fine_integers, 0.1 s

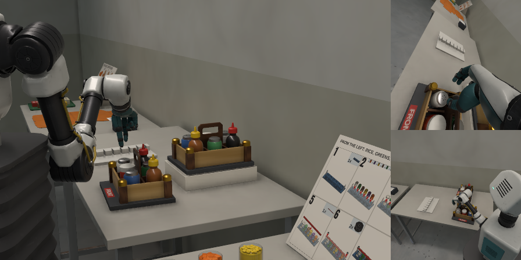R 512 -228 1013, 5 -3 -100, 99 15 4, 45, tips 15 17 124, 23 77 126, 7 77 125, -10 40 65, -21 39 60. Base. Camera -1130 -676 1431, 97 12 -23, 12 -99 -2
51240,-22832,101267,20133,23381,114,4528,1502,1675,12425,2338,7693,12553,658,7712,12549,-953,4017,6550,-2114,3861,5985,0,0,0

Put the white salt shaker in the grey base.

54973,-20252,104882,17954,25112,135,4511,1472,1628,12427,2340,7683,12553,654,7759,12545,-958,4058,6579,-2090,3873,5980,-16,-7,0
